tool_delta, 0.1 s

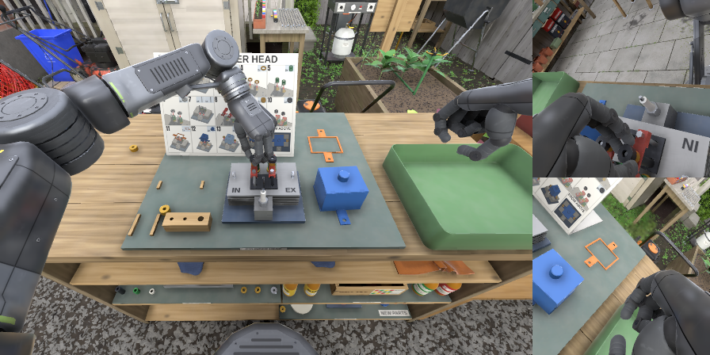R 324 246 297, 1 100 0, -26 0 97, 9, tips 17 29 107, 18 64 108, 6 44 74, -10 40 66, -21 39 59. L -30 348 389, 1 100 -1, -73 1 69, 14, tips 16 -31 124, 24 -59 125, 7 -60 125, -10 -43 56, -22 -42 50. Base. Head 0 45. Camera 494, 0 73 68, 100 0 0

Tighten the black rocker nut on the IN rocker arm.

R500500500500500500499t500500500i500500500m500500500r500500500l500500500 L498501499498500545486t500484495i498507498m500507497r500500500l500500501 B500500500
